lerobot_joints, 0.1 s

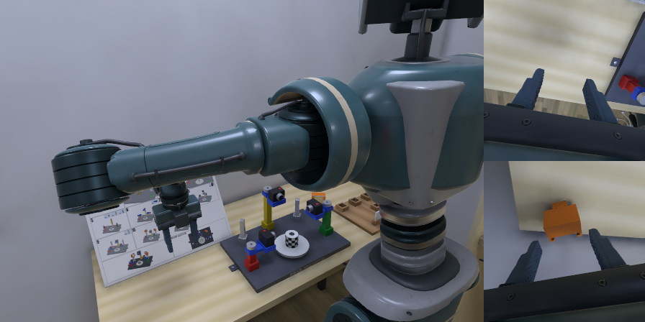R joints 75 39 -117 41 -54 39 146, 619 -406 83, 34 15 -93, -39 92 1, 68. L joints 91 82 -117 117 77 -67 37, 341 380 162, 0 0 -100, -3 -100 0, 56. Torso joints 477. Base. Camera -294 522 662, 81 -43 -40, -49 -87 -6
{"right_j1.pos": 75.3, "right_j2.pos": 39.3, "right_j3.pos": -117.1, "right_j4.pos": 41.2, "right_j5.pos": -53.9, "right_j6.pos": 38.8, "right_j7.pos": 145.8, "right_grip.pos": 62, "left_j1.pos": 91.0, "left_j2.pos": 81.6, "left_j3.pos": -117.4, "left_j4.pos": 117.0, "left_j5.pos": 77.2, "left_j6.pos": -66.5, "left_j7.pos": 36.5, "left_grip.pos": 51, "t1.pos": 477.0, "forward.pos": 0.0, "left.pos": 0.0, "turn_left.pos": 0.0}

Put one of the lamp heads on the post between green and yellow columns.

{"right_j1.pos": 73.7, "right_j2.pos": 38.2, "right_j3.pos": -116.5, "right_j4.pos": 39.3, "right_j5.pos": -53.5, "right_j6.pos": 38.0, "right_j7.pos": 144.7, "right_grip.pos": 62, "left_j1.pos": 91.0, "left_j2.pos": 81.5, "left_j3.pos": -117.4, "left_j4.pos": 117.0, "left_j5.pos": 77.3, "left_j6.pos": -66.5, "left_j7.pos": 36.5, "left_grip.pos": 51, "t1.pos": 476.9, "forward.pos": 0.1, "left.pos": -0.1, "turn_left.pos": 0.0}
